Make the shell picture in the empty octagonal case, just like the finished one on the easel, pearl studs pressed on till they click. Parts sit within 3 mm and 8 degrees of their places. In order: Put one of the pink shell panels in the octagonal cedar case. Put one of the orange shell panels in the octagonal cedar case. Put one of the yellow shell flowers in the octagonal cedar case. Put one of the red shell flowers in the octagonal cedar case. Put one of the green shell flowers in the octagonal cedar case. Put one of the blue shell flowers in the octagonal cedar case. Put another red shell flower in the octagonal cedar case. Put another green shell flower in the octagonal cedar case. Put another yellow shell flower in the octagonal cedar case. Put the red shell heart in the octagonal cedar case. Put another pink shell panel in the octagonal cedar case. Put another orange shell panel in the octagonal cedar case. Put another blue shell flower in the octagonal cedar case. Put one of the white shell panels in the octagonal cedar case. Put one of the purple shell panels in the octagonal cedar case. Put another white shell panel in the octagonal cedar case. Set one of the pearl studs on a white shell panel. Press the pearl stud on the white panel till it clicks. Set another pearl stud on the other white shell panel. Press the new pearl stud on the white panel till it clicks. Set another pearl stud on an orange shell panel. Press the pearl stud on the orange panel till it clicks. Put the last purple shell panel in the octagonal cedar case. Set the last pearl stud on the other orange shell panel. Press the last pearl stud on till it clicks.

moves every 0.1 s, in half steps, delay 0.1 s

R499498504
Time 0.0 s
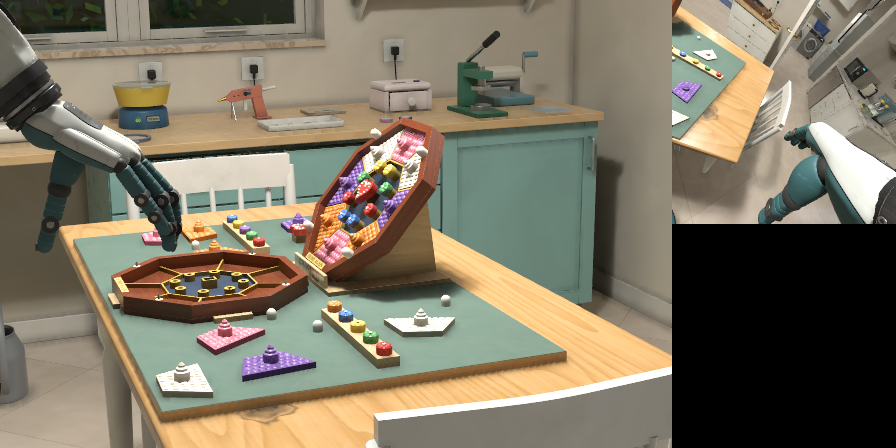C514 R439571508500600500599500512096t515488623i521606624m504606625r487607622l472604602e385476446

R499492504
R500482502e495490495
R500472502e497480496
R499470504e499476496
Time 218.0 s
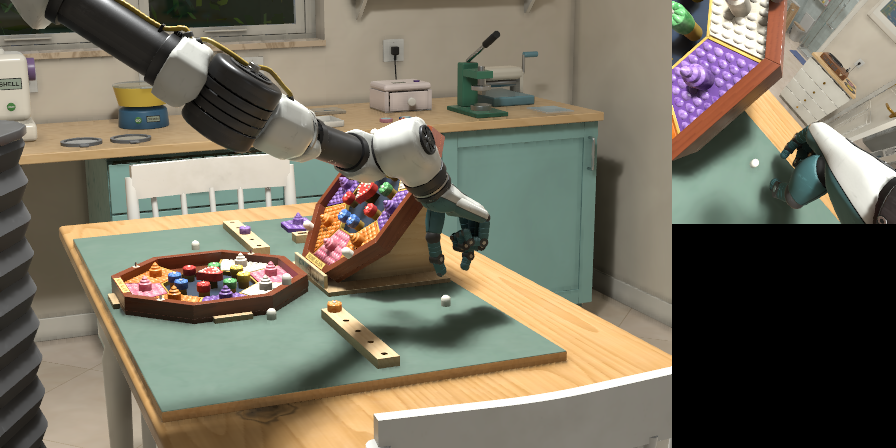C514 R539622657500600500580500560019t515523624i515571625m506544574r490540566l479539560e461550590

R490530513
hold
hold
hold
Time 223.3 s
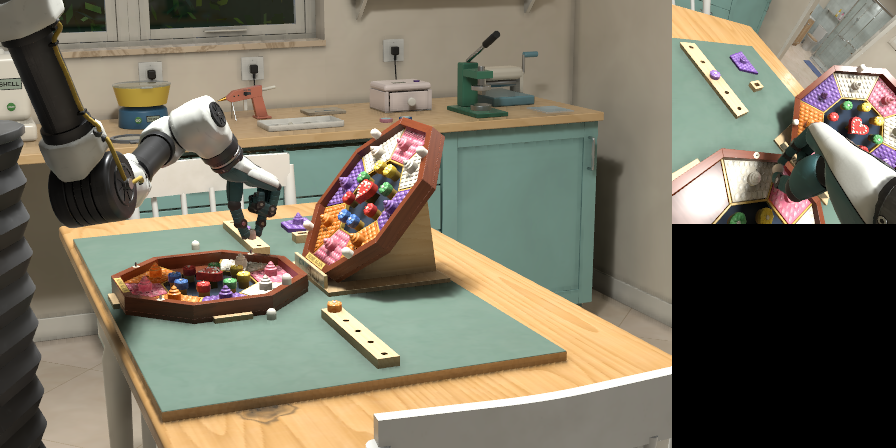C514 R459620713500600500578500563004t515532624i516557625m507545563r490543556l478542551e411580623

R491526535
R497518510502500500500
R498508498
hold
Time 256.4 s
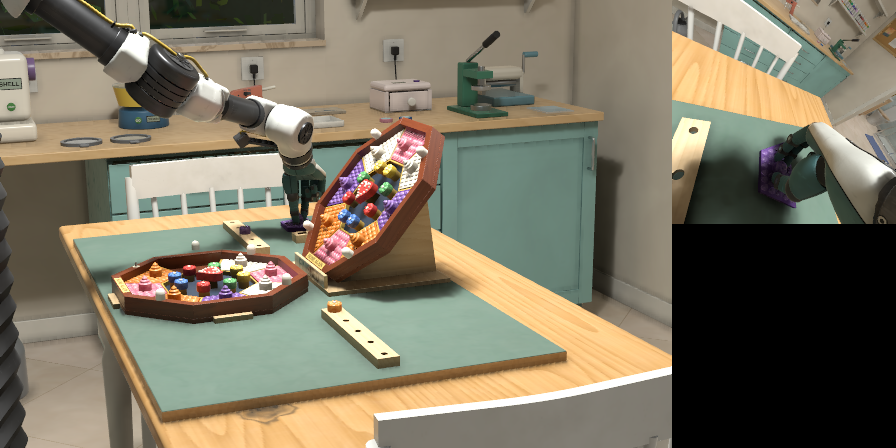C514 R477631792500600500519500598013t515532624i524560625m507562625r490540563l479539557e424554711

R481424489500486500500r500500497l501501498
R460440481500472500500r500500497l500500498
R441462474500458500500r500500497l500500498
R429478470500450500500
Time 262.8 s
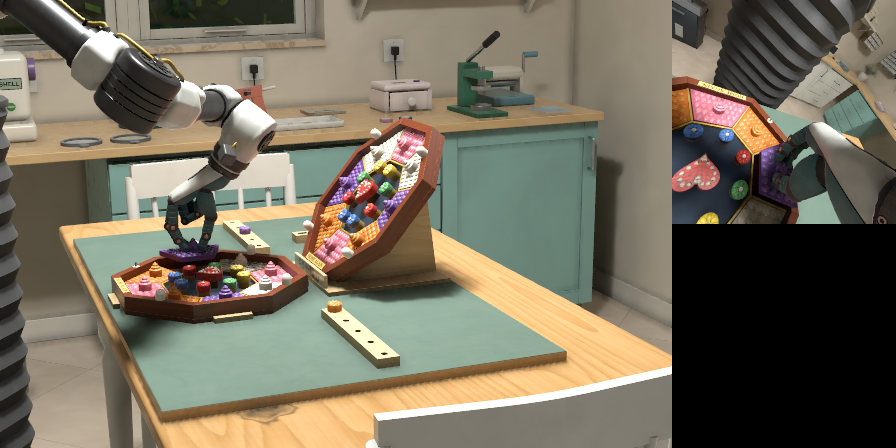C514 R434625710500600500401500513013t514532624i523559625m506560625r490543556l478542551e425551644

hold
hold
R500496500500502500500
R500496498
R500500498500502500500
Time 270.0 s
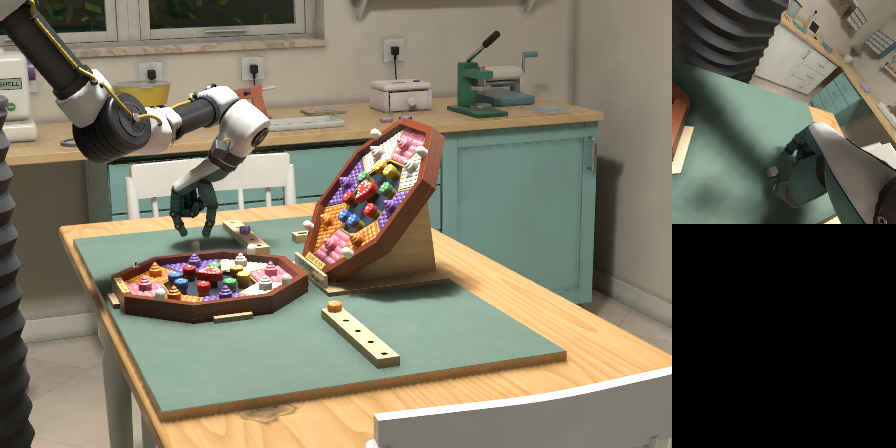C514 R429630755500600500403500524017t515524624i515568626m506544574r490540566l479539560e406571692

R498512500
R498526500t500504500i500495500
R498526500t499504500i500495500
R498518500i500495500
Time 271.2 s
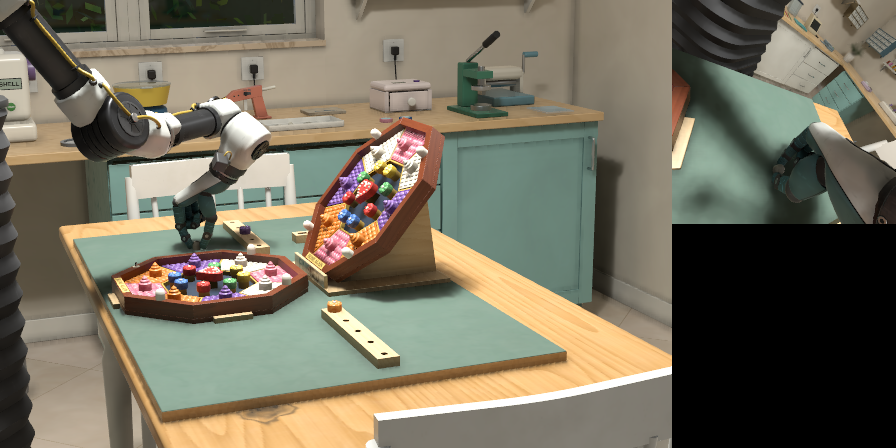C514 R430635755500600500403500524003t515532624i516557625m507544572r490540563l479539557e405571694

R498464500i502489496m500500497l501500498
R496434497m500500497r500500497l500500498
R492422481500498500500m500500497r500500497l500500498
R485430460500496500500
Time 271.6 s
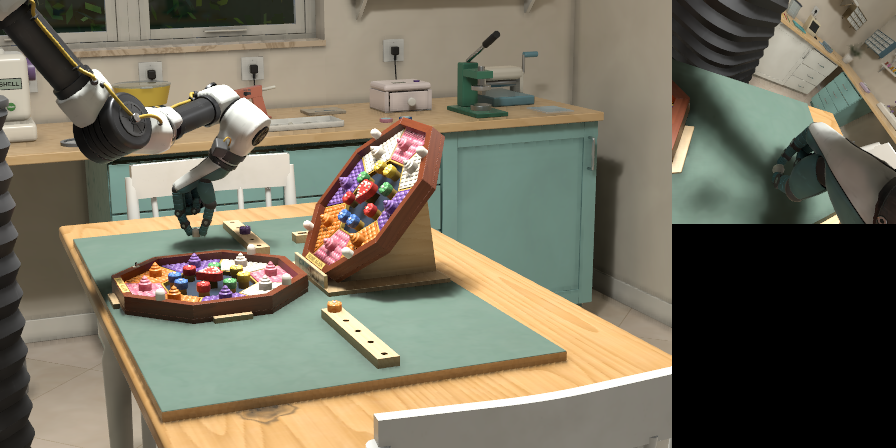C514 R429627755500600500403500524003t515532624i517557625m507544569r490540560l479540555e406571691

R477452430500492500500m500500497r500501497l500501498
R468472407500490500500
R462488392500488500500m500500497l500501498
R460494392500488502500
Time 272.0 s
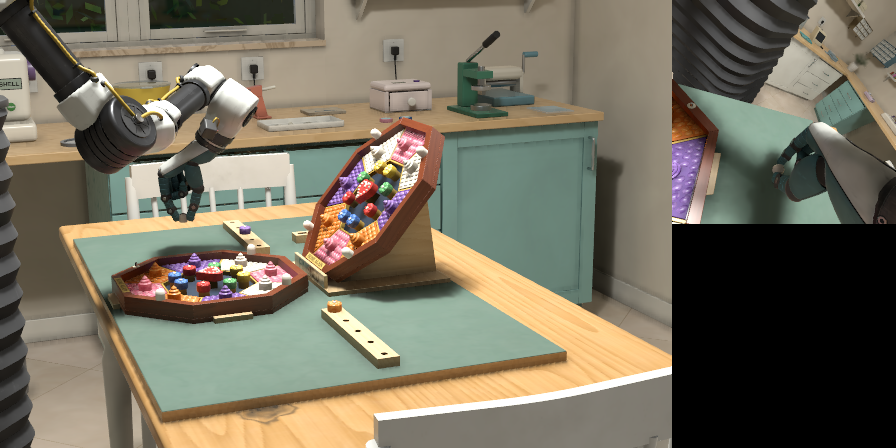C514 R424619737501600500401501517003t515532624i517557625m507544565r490541557l479541552e412570666

R460498392500488502500m500501498r500501499l500501499
R460498392500488502500
R462500392500488502500
R463504398500488502500m500500499r499502499
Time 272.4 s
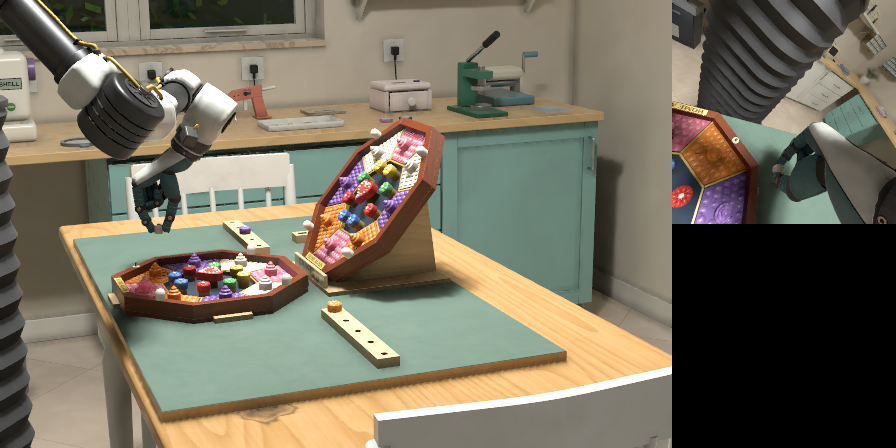C514 R416619714501600501400501508004t515532624i517557625m507545563r490541556l478542551e421554641

R469516415500488502500
R475526434498492500500
R485526464498496500500
R496520487
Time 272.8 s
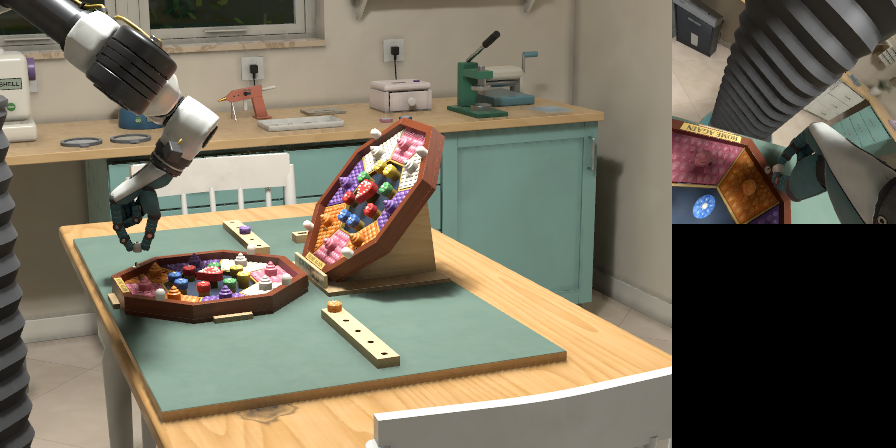C514 R411623701501600500400501502004t515532624i517557625m507545563r490543556l478542551e425542633

R500512500
hold
hold
R500496502500500500500
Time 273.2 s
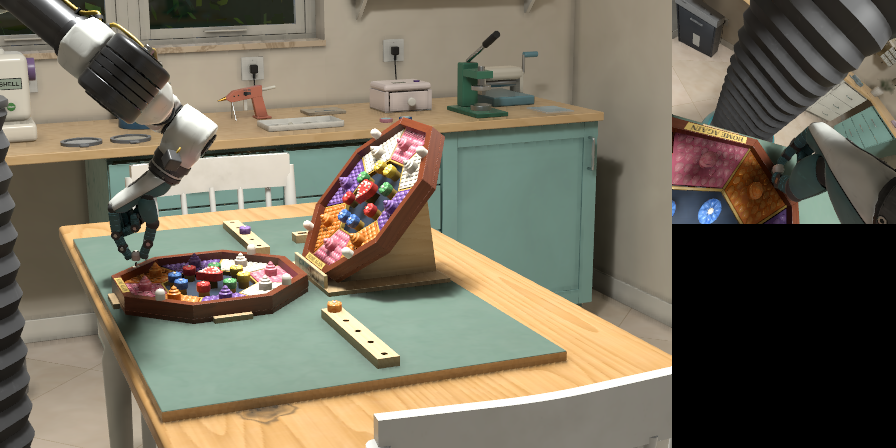C514 R411625700500600500400500502004t515532624i517557625m507545563r490543556l478542551e422545632

hold
R498498502
R497498504
R497500506
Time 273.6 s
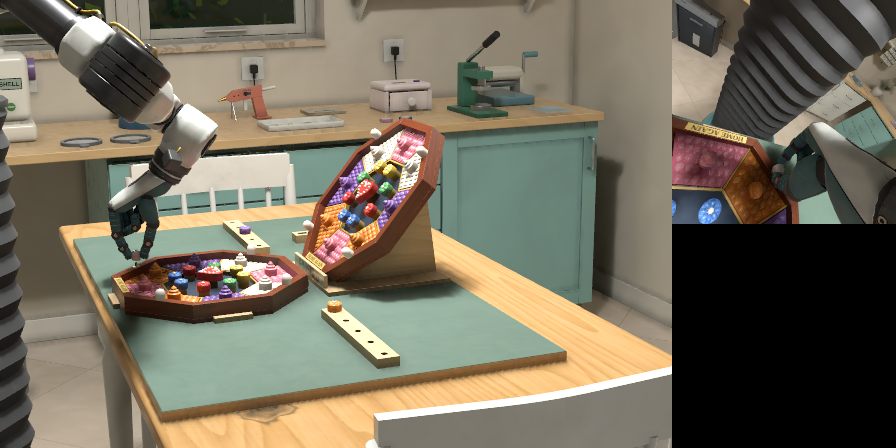C514 R411625700500600500400500502004t515532624i517557625m507545563r490543556l478542551e423545632

R497502506
R497506504
R499508504
R500510502
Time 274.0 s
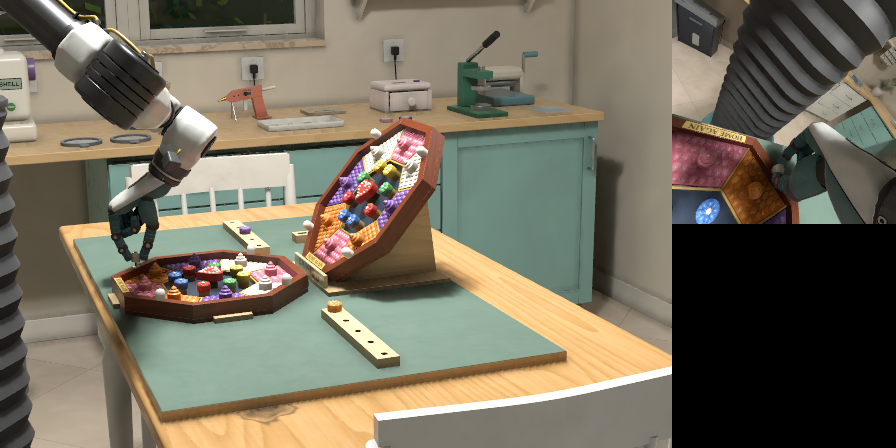C514 R411626700500600500400500502004t515532624i517557625m507545563r490543556l478542551e421547632

R498508502
hold
hold
Rt502512496i501490496
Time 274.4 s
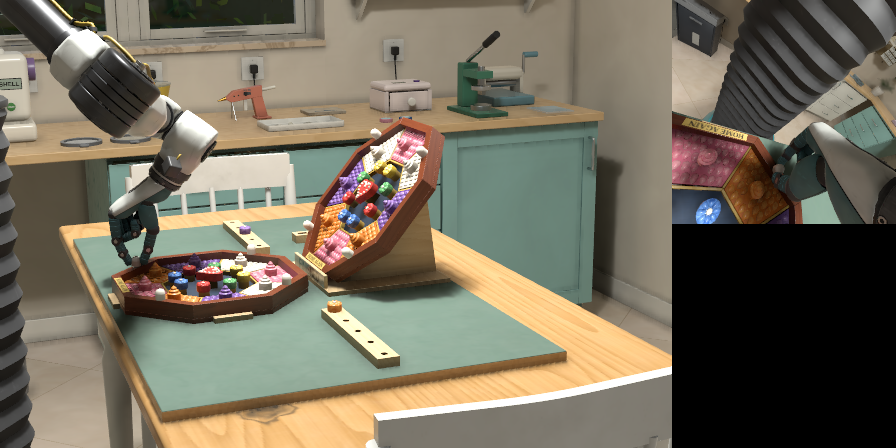C514 R410628701500600500400500502004t515532624i517557625m507545563r490543556l478542551e419550632

hold
Rt502510497i501492497
Rt500503499i500497499
R498496502t499499500i501500500
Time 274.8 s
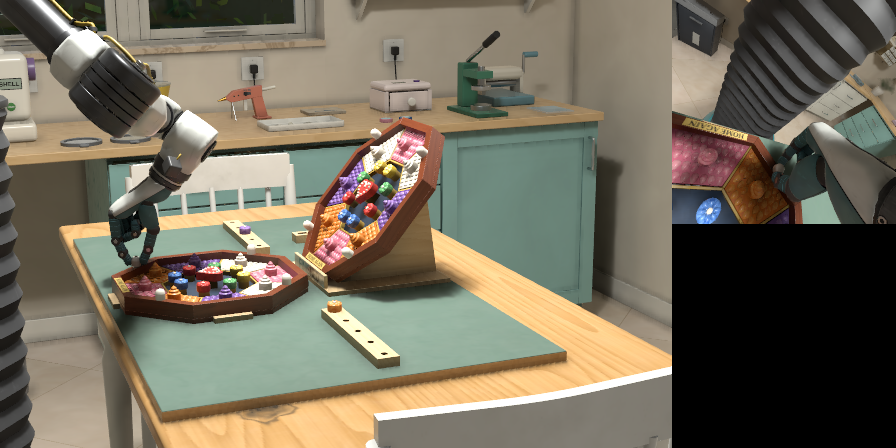C514 R411628701500600500400500502004t516533624i516558625m507545563r490543556l478542551e419550632

Rt499496500i500502500
R500496502t500495500i500504500
R500482502t500495500i499508500m500500502r500499502l500500502
R500468502t500498500i499506500m500499507r500498506l501498505
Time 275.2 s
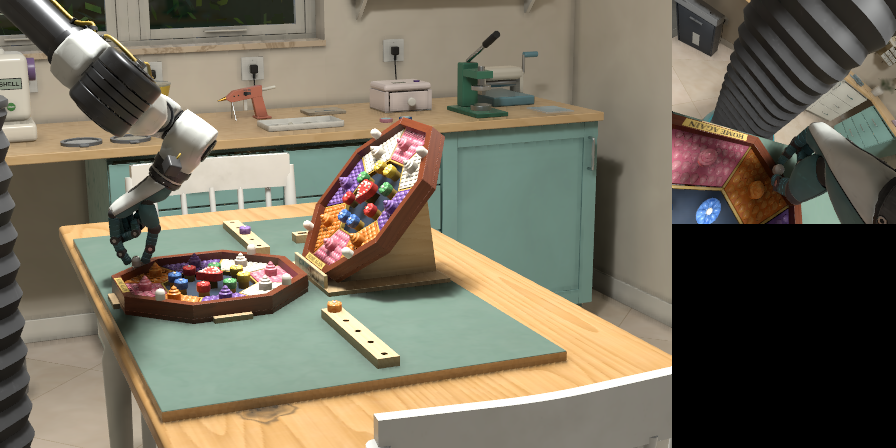C514 R411627701500600500400500502009t515528624i516560625m507545563r490543556l478542551e419550632

R500470502m500499505r500499505l500498503
Rt500501500m500499507r500499503l501498505
R497496504m500500505r500498504l500499504
Rm499500505l501499504
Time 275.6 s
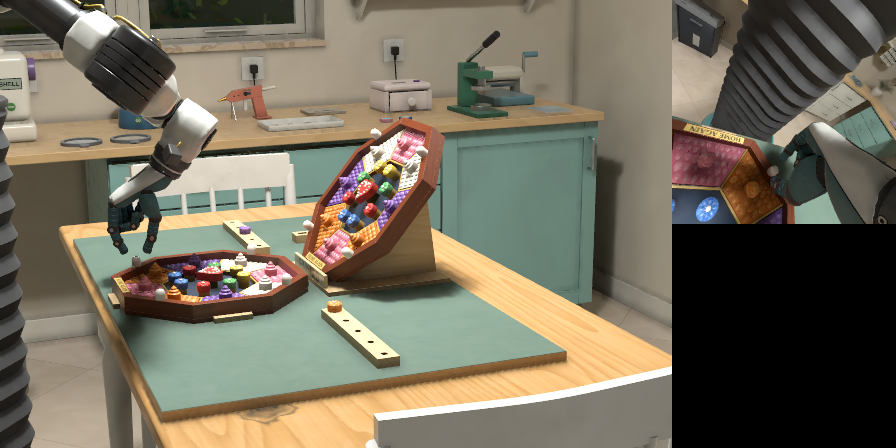C514 R411623701500600500400500502012t515527624i516566625m507544571r490541562l478539557e424543632

hold
Rm500500502r500500502
Rt500504500i500496500r500501502
Rm500500501
R498496502t500504500i500495500
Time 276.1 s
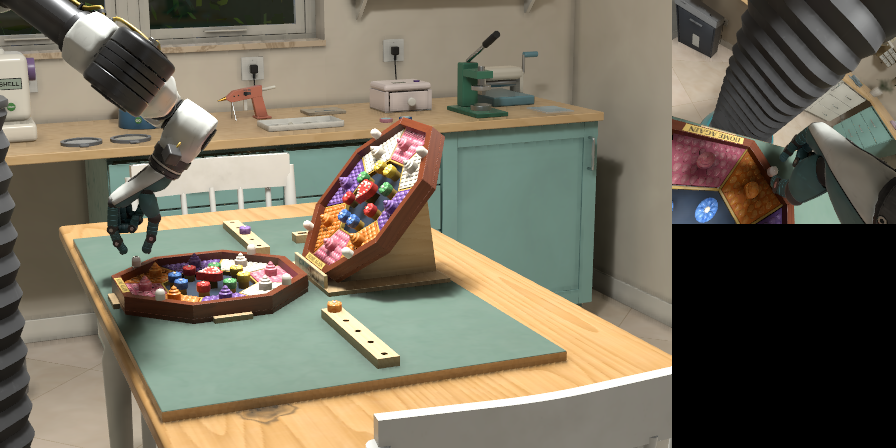C514 R411623701500600500400500502011t515528624i516565625m506544574r490539565l479539559e424543632

Rt500504500i500495500
Rt500504500i500495500
Ri501495500
R500498502t500504500i501495500
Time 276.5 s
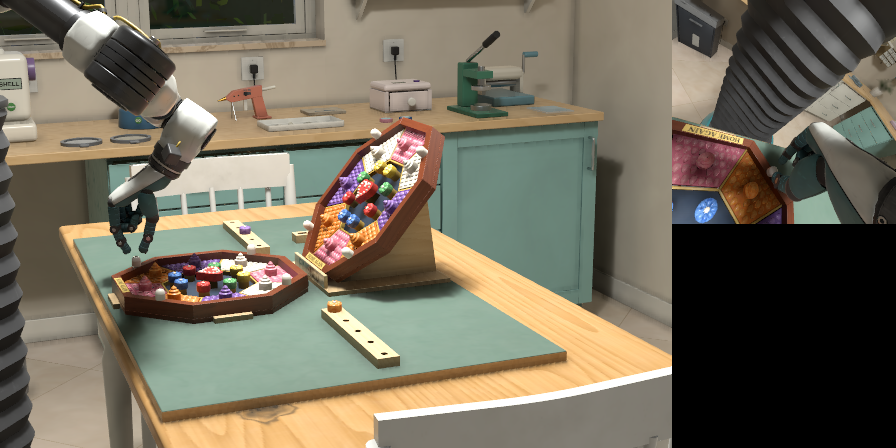C514 R411623701500600500400500502002t515534624i516558626m506544574r490540566l479539559e425542632

R500502502t500504500i501495500
R500506502i500495500
R498510502t499504500i500496500
R498510502t499504500
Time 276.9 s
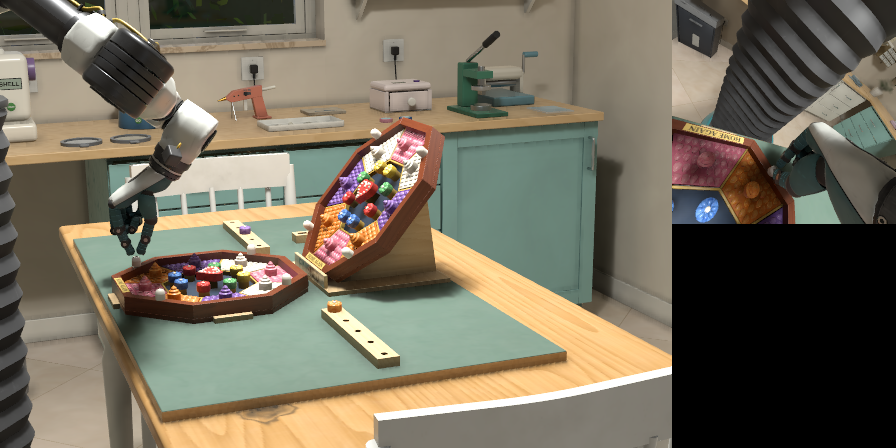C514 R411624701500600500400500502000t515538624i516553626m506544574r490540566l479539559e423545632

R498510502t500504500
R500512502t500502499i500497499
R500514502t501508497i502491497m500500499r500500499l500500499
R502518500t501513495i502486495m500500497r500500497l501500497
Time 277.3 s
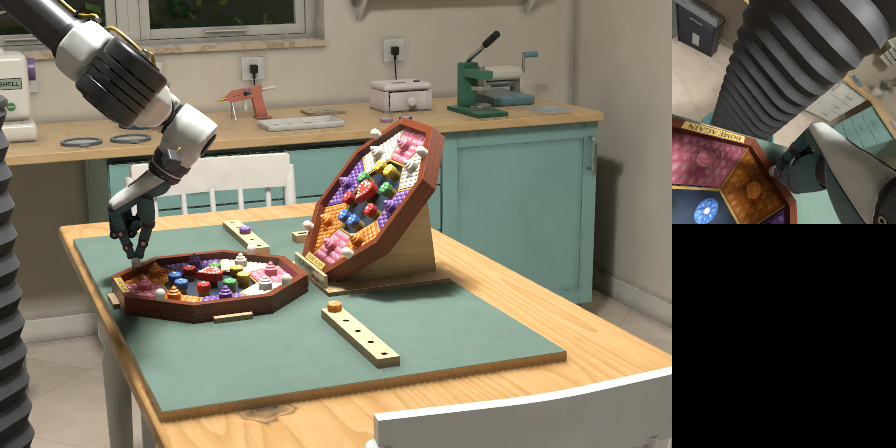C514 R410625701500600500400500502000t515539625i517551626m506544574r490540566l479539559e421547632

R502522500t502516495i503485494
R502526500m500500497r500500497
R502498502m500500497r500500497l501500497
Rm500500497
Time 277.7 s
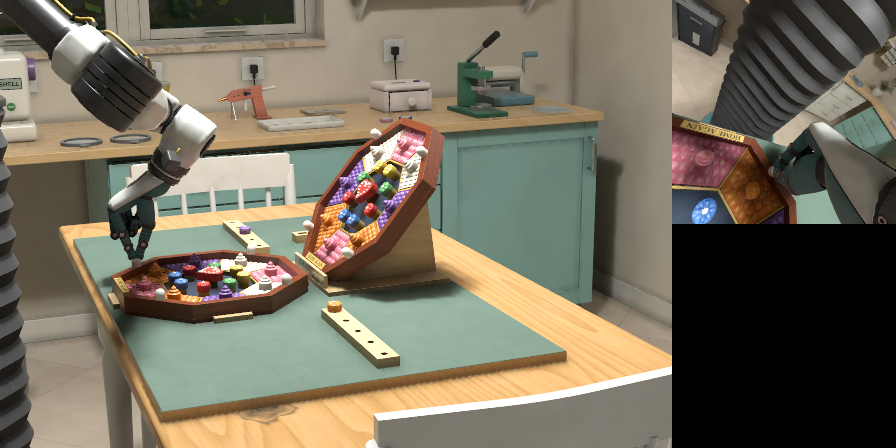C514 R410625701501600501400501502000t517539625i521549625m506544571r490540563l479539557e420549633

Rt500512496i496491496m500500497r500500497
R498502500t500507497i495494497m500500497r500500497l500501498
Rt500506498r500501498l500501499
Rr500502500
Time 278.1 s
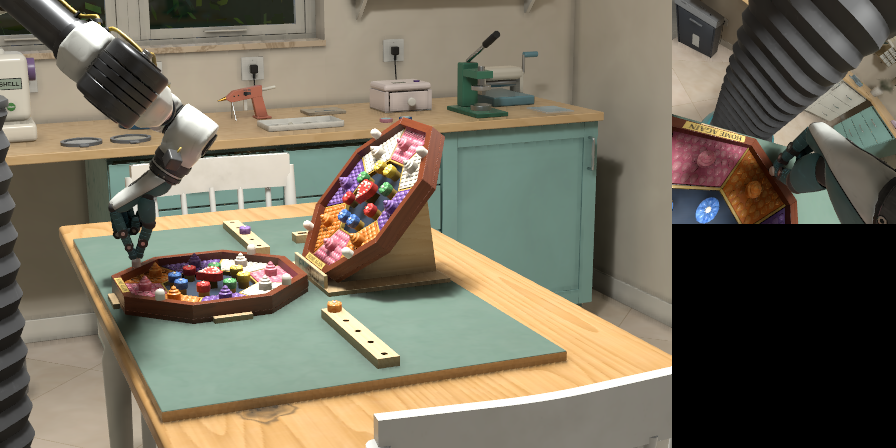C514 R411625700500600500400500502000t514540624i518550625m506544567r490540559l479539553e422547632

R499490504m500500501l500501501
R501470504
R500464502t502508497
R498476502t502509497i501491497
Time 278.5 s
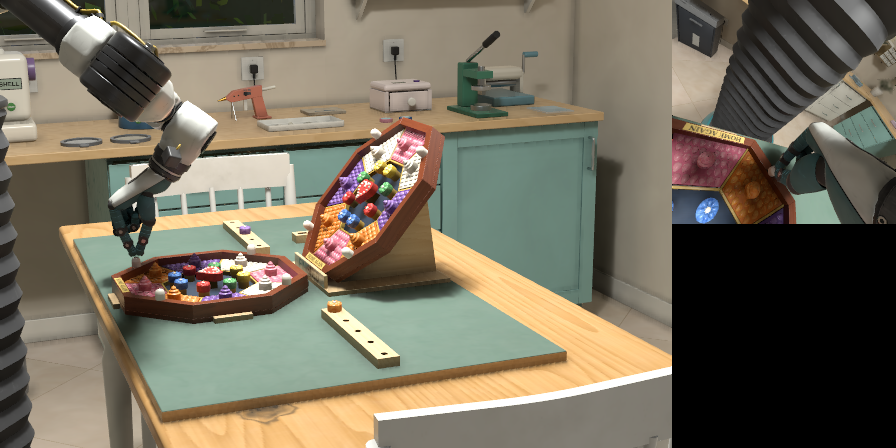C514 R411622701501600500400501502000t514540624i518550625m506544567r490541560l479541554e427539633

Rt502511496i501490496m500500499r499500499l500500499
Ri501488495m500501498r499501498
Rt503512496i502487495
R499496504i502488495m500500498l500500499
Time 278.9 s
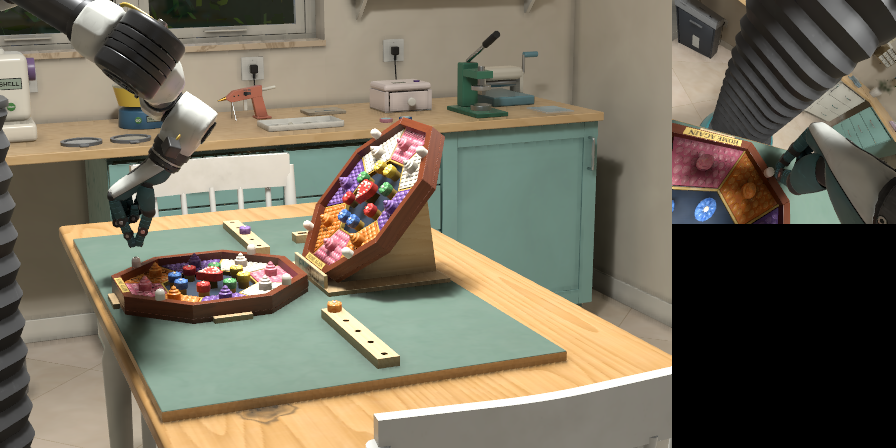C514 R411620701500600500400500502000t513540624i517549625m506544566r490542559l478541553e428537633

R496486518500504502500t503502499i501499499m500499501r500500501l500500501
R491478535500508502500t502482501i499521502m500499505r500498503l500500503
R486474561500512500500t502469500i498535501m500500506r500499503l500499503
R481476580500514500500t501469500i498534500m500500504
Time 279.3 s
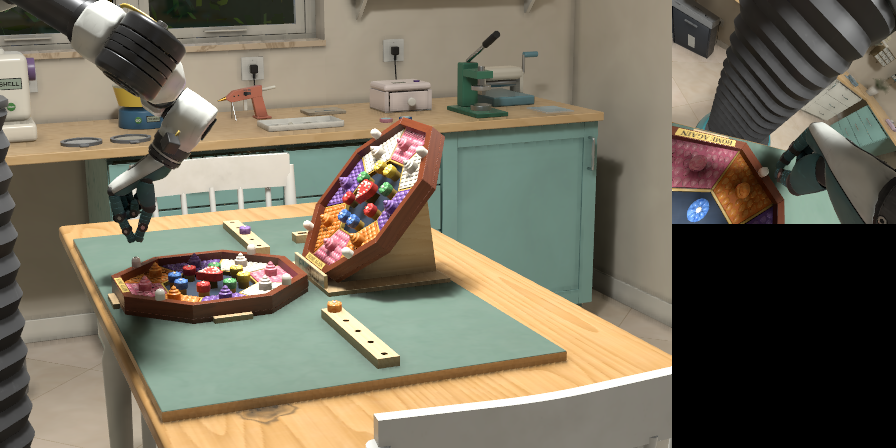C514 R410617705499600500400499506002t515533624i517558626m506543568r490541560l478541555e426542635

R478474590500516500500m500500502r500500502l500500502
R478474588500516500500m500500504l501500502
R482478572500512500500t500498500r500500502
R487484553500510500500i500499500r500500502l501500502
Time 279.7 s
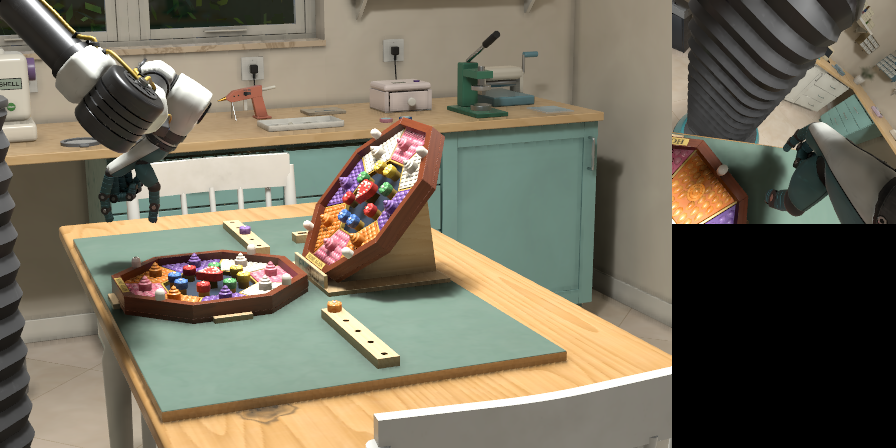C514 R406612723499600500401499517042t515508624i515586625m506544573r490541563l478540557e415563646

R492490529i500499500r500500502
Rr500500502l500500501
Rl500499501
Rr500499501
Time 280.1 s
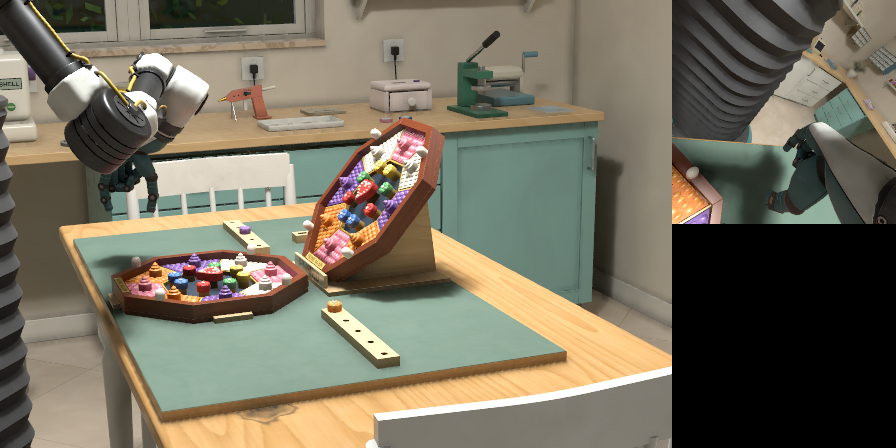C514 R405611728499600500402499520042t515508624i515585625m506544575r490541565l478540559e412566649

hold
hold
hold
hold
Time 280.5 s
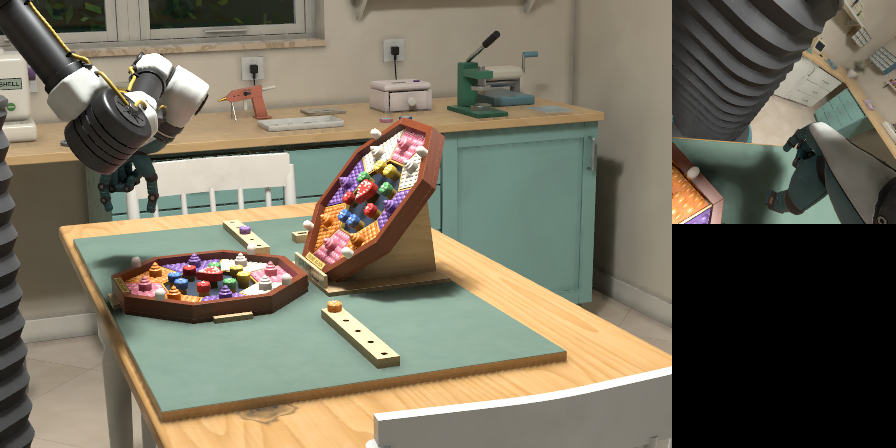C514 R405611728499600500402499520042t515508624i515585625m506544575r490540566l478539559e412566649

hold
hold
hold
hold
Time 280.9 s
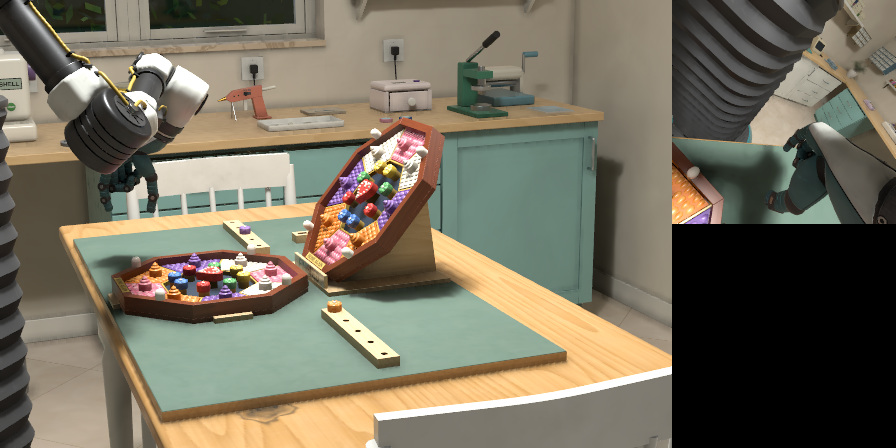C514 R405611727499600500402499520042t515508624i515585625m506544575r490540566l478539559e412566649

done
